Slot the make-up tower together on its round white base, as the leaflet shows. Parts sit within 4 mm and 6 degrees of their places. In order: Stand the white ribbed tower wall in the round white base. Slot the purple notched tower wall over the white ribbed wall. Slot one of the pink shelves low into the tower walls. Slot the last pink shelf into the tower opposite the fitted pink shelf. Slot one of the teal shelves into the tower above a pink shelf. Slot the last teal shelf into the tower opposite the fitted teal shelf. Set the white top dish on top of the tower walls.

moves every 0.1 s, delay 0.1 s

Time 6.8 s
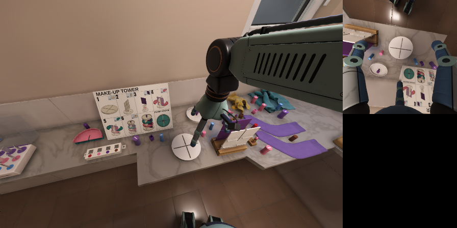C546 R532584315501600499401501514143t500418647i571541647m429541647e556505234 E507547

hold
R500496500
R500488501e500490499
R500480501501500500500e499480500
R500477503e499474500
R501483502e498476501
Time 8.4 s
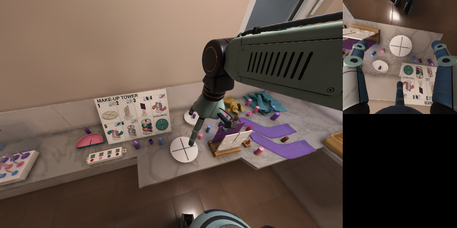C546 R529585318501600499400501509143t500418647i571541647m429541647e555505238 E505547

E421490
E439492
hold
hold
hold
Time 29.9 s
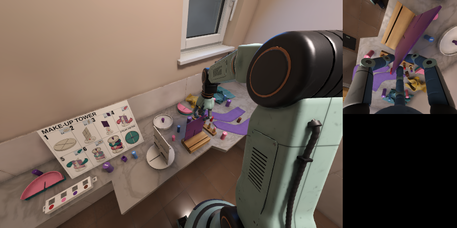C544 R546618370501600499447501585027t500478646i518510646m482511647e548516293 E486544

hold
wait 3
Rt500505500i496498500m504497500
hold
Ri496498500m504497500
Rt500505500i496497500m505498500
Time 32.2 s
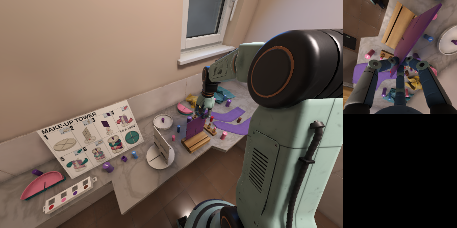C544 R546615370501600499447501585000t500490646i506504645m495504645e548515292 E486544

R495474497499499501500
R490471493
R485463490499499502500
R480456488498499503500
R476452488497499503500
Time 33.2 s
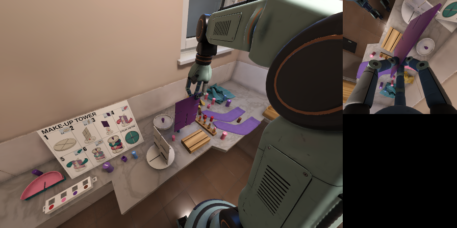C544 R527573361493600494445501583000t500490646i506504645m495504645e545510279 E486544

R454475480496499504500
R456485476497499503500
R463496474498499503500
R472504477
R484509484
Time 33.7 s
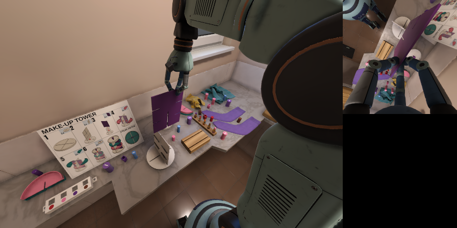C544 R504562350489599489443502582000t500490646i506504645m495504645e542509276 E486544

R493511492
R498512497499500501500
R500509500
hold
R500501500
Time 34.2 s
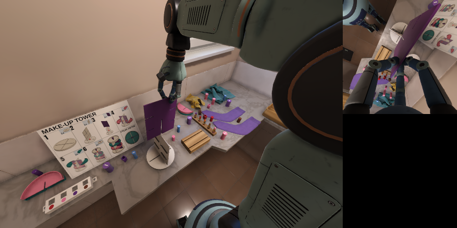C544 R500567345488599488443503582000t500490646i506504645m495504645e542508273 E486544

hold
hold
hold
R500501499501501500500
R500503497502501500500
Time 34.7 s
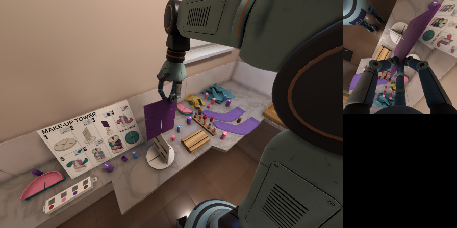C544 R500567345488599488443502582000t500490646i506504645m495504645e542508273 E486544

R500502497502501500500
hold
hold
R500500501
hold
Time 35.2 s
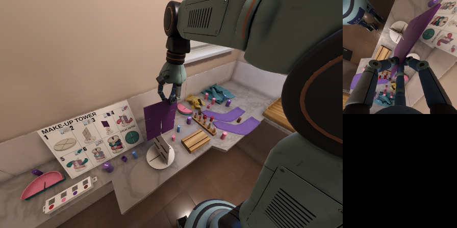C544 R500568344488599491444501583000t500490646i506504645m495504645e543508271 E486544

hold
hold
R501502499
R501504498
R500506498
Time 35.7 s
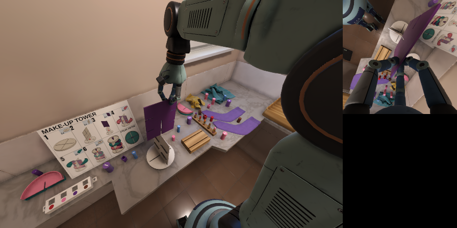C544 R500569344488599491444501583000t500490646i506504645m495504645e543508271 E486544

R500507499
R499510500
R499513500
R499518499
R499523499
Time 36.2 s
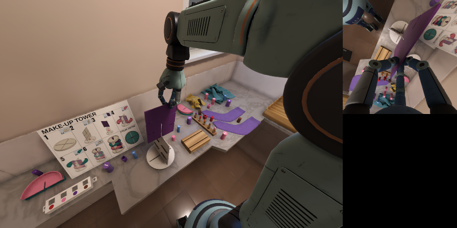C544 R500574344488599491444501583000t500490646i506504645m495504645e543508271 E486544

R498525499
R498525499
R498524499
R499522499
R499518499
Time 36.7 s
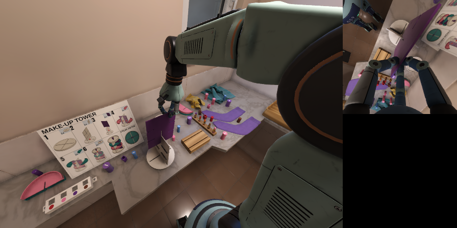C544 R499587343488599491444501583000t500490646i506504645m495504645e542508272 E486544

R499513499
R500507499
R500502500
hold
hold
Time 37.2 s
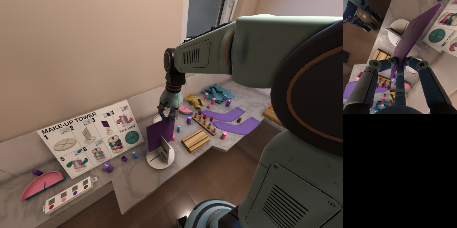C544 R498593343488599491444501583000t500490646i506504645m495504645e541508273 E486544

hold
hold
R499500501
R499502501
R499503500
R500504500
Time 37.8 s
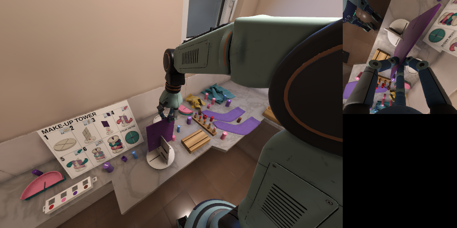C544 R498594343488599491444501583000t500490646i506504645m495504645e541509273 E486544

R500504500
R500504500
R500503500
R500503500
R500503499
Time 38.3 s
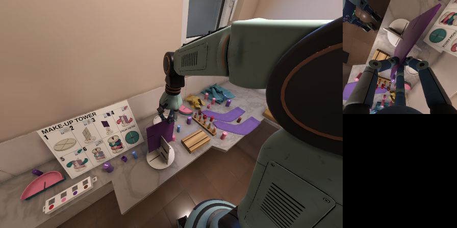C544 R498596343488599491444501583000t500490646i506504645m495504645e541509274 E486544

R500502499
hold
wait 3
R500506500
R499512499
R498516499500499500500
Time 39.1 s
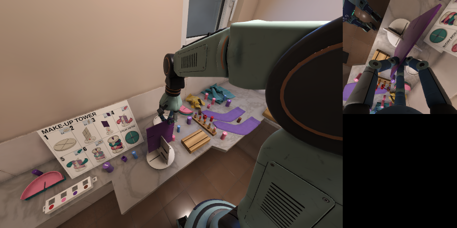C544 R498598343488599491444500583000t500490646i505504645m495504645e541509274 E486544

R498516498
R496517496501499498500
R493518494502500497500
R491519493503500496500
R491518494503500497500
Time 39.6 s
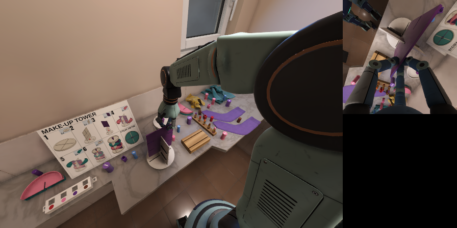C544 R496607341490599492443501582000t500490646i505504645m495504645e539510276 E486544

R494516496502500498500
R497514498
R499508499
hold
hold
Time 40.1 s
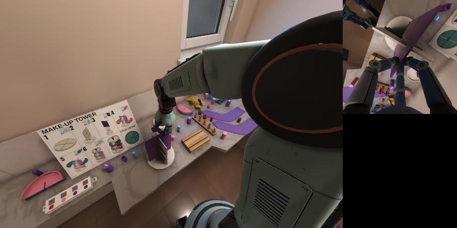C544 R493615340494600495443500582000t500491646i505504645m495504645e536510278 E486544

hold
hold
R500501500500499500500
R500502500
R500502500500499500500
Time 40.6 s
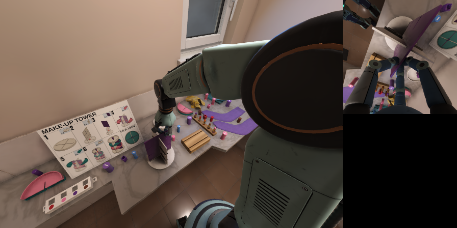C544 R493616340494600496442500582000t500490646i505504645m495504645e536510278 E486544

hold
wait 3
R500500500
R500501500
R500502500
R501504500
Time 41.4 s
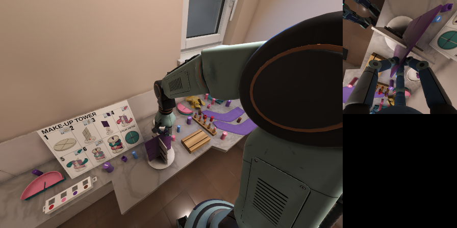C544 R493616340494600496442500581000t500491646i505504645m495504645e536511278 E486544

R501505500
R500505499
R500504499
R500504500
hold
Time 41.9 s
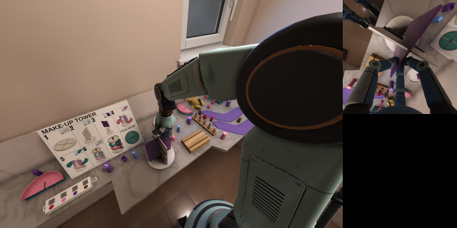C544 R493619339494600496442500581000t500490646i505504645m495504645e536511279 E486544

R500501500
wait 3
Rt500513493i485491489m515490489
Rt500499500i499500500m501500500
Rt500498500i502501500m498501500
Rt500496500i503501500m497501500
Rt500496499i503501499m497501499
Rt500497500
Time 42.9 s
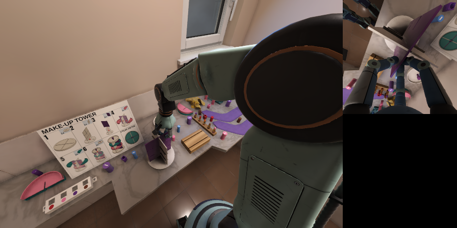C544 R493619340494600496442500581005t500488646i507506646m493506646e535511280 E486544

Rt500499500i503500500m498500500
Rt500501500i502500500m498500500
Ri502500500
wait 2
R501492501
R502485502i500499500
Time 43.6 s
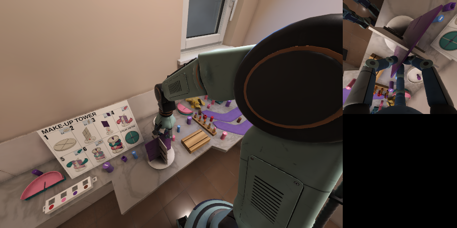C544 R493619340494600496442500581011t500486646i511508645m490508646e535511280 E486544

R503483505
R505485508500501500500m500499500
R508491518500502500500m498500500
R512497528500504501500t500499501i501500501m497501501
R517502539501507502500t500498501i502501501
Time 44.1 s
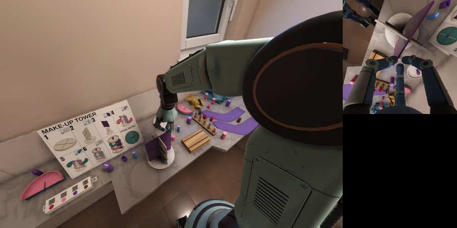C544 R496612344494600496443500582011t500486646i511507645m490507646e537511279 E486544

R521505548502509503500i502501501
R523508552502512503500
R523510554503514503500i501500501m499500500
R523513553503515504500
R524515552504516504500
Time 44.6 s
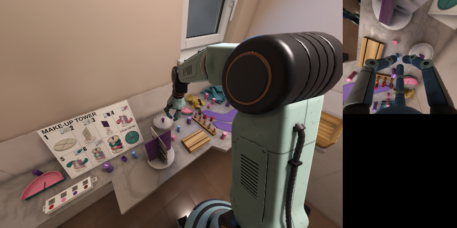C544 R506615369488599500460495591015t500484647i513508646m487508647e537517294 E486544

R525518551504517504500
R525520550505517504500
R524522549505517503500
R524523549505516503500
R524524549505515503500
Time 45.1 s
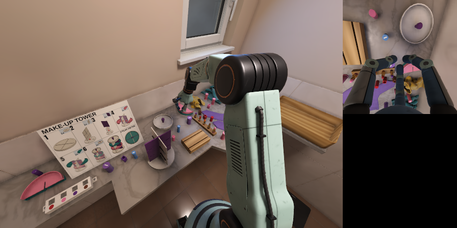C544 R519625397482598510490488599016t500484647i513508647m487508646e541529312 E486544

R525525548505514503500
R523525544504512502500
R520525540504510501500
R514523529503507500500
R508522518502504500500
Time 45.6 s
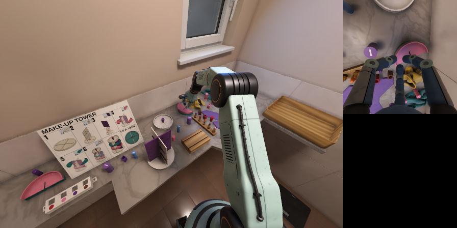C544 R532638422482596521514481597016t500484647i513508647m486508646e547546328 E486544

R503519508
R500516503
R499509500
hold
hold
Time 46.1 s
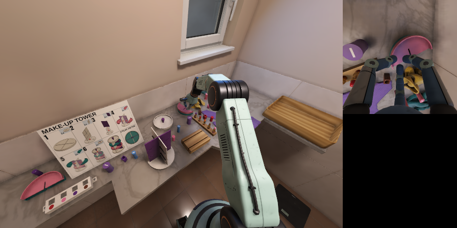C544 R534647427483596523517480596016t500484647i513508647m486508646e547553332 E486544

hold
hold
R499507499t500498500i502501500m498501500
R498514497
R497518496
R497518496500499500500
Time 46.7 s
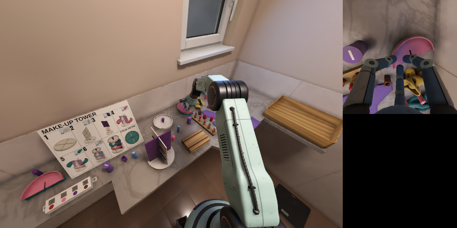C544 R534650426483596523517480596018t500483647i514508647m485509646e547554333 E486544

R498517497
R500515499
R500513500
R500511500
R500506500
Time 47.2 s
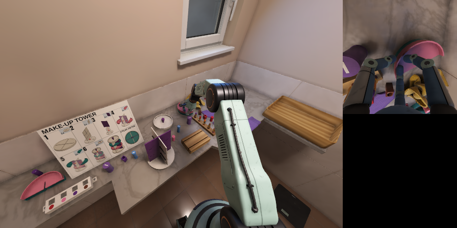C544 R533658425483596523516480597020t500482647i515509647m485509647e547557334 E486544

hold
Rm498500501
R499502500
Rm497500502
hold
Rm496500502
hold
Rt500505500i495497500m501497502
Rm502497501
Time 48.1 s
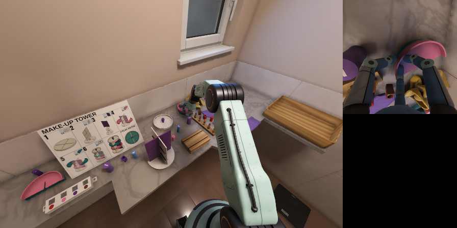C544 R533659425483596523516479596019t500482647i515509647m486509646e547558335 E486544

Rt500505500i495497500m503497501
Rt500505500i495497499m503497500
Rt500501500i495497500m503497501
Ri495497500m502497501
Ri495497500m502497501
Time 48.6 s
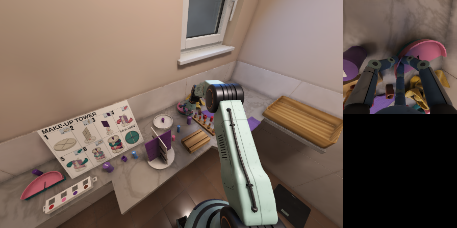C544 R533659425483596523516479597006t500487647i509505647m492506646e547558335 E486544

Rt500500499i495497499m503496500
Rt500502499i497498498m500498500
Rt500512494i485491489m512492491
Rt500522488i474485478m522486481
Rt500527483i468481470m529482473
R500500500i469482471
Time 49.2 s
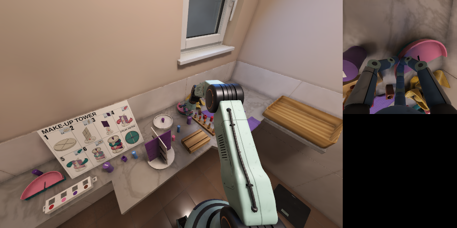C544 R533660425483596523516480597000t500489646i506503646m495504645e547558335 E486544

R500493500m527483475
R500484500t500519488i476486480m520486483
R500473500500498500500t500517490i478487483m518488486
R501466498500494500500
R504457492500483500500t500520488i475485479m520486483
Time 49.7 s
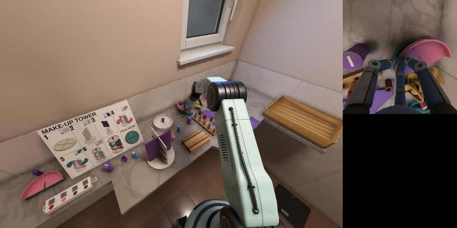C544 R533651425482596523514480597000t500489646i505503646m497504644e547555333 E486544

R506453484499472500500t500522486i472484475m523484479
R507454478499465500500t500524484i470482472m525483476
R506459476499461500500
R505465475499460500500
R503470474499460500500
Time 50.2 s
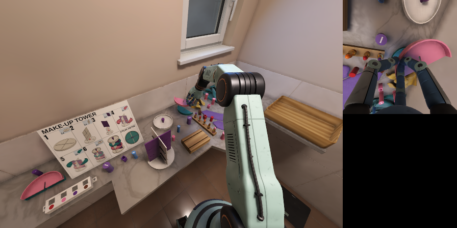C544 R536628414473596509459480589000t500490646i505503646m497504644e551544327 E486544

R501475472499459500500t500524484
R499479470499459500500
R496484469498459500500
R494489468498459499500
R490496467499459499500
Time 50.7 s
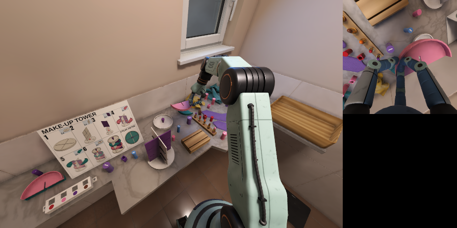C544 R535617398475596486409482537000t500490646i504503646m498504644e551539322 E486544

R487502468499460499500
R484510470499460499500
R482515473499460499500
R480520475500460499500t500519489i476486480m519486484
R478524477500460499500t500520488i475485479m520486483
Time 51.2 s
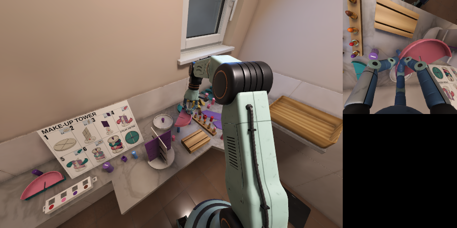C544 R528621381493596473408483464000t500490646i504503646m498504644e543534317 E486544

R476528478500461499500t500519489i477486481m518486485
R475532479500461499500t500521487i474485477m521485481
R474535481500463499500t500523485i472483474m524484478
R474535483500469499500t500525484i470483472m525483476
R478529487500478500500
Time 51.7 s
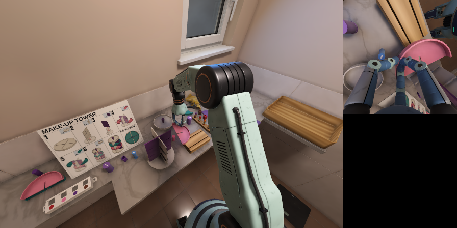C544 R515638370514596475454484412000t500490646i504503646m498504644e531533315 E486544

R483521490500486500500
R488514492500493500500t500524484
R490508494t500519488i476486479m519486483
R494503497t500517490i478487482m517487486
hold
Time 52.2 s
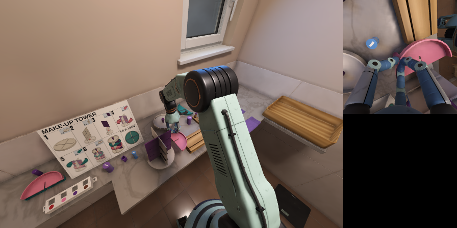C544 R508646366519596478471484406000t500490646i505503646m497504644e524536315 E486544

hold
hold
hold
R497500499502501499500
R494500498504501498500
